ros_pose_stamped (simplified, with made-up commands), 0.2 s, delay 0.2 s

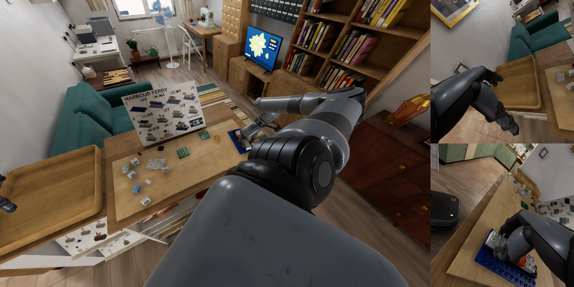R 217 -606 59, 1 1 -100, 61 79 1, 26, tips 17 24 123, 25 67 125, 6 67 124, -14 43 57. L 597 107 362, 0 0 -100, -100 0 0, 96, tips 17 13 122, 29 -106 123, 6 -107 125, -18 -107 121. Base. Head -58 51. Camera 91 -65 706, 34 -53 -78, -85 -53 0
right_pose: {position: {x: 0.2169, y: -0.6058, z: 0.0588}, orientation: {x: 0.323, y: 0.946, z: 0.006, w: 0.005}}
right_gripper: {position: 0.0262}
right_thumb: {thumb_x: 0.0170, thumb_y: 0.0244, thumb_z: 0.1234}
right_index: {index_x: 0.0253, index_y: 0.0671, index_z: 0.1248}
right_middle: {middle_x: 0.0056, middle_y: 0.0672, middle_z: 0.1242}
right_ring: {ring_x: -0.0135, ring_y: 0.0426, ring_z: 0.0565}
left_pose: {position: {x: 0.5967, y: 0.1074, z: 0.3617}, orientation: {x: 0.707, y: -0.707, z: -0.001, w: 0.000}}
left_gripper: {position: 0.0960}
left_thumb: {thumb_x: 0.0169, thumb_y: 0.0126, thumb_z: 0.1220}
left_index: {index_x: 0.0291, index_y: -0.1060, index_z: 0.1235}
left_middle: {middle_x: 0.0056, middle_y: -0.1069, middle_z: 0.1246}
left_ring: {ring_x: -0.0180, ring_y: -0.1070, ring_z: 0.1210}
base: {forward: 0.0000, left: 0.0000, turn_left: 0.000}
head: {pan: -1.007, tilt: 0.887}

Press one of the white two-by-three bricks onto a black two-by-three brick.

right_pose: {position: {x: 0.2189, y: -0.6076, z: 0.0577}, orientation: {x: 0.324, y: 0.946, z: 0.005, w: 0.005}}
right_gripper: {position: 0.0116}
right_thumb: {thumb_x: 0.0188, thumb_y: 0.0426, thumb_z: 0.1188}
right_index: {index_x: 0.0244, index_y: 0.0572, index_z: 0.1219}
right_middle: {middle_x: 0.0056, middle_y: 0.0585, middle_z: 0.1213}
right_ring: {ring_x: -0.0133, ring_y: 0.0418, ring_z: 0.0572}
left_pose: {position: {x: 0.5967, y: 0.1076, z: 0.3620}, orientation: {x: 0.707, y: -0.707, z: 0.000, w: 0.000}}
base: {forward: 0.0000, left: -0.0001, turn_left: 0.000}
